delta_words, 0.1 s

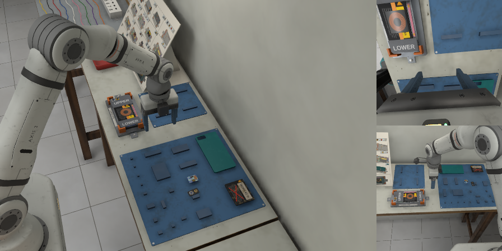R -76 909 907, -1 100 0, 93 1 37, 85. Camera 965, 1 71 70, 100 -2 0

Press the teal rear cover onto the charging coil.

R right 50 near 20 tipaway 0
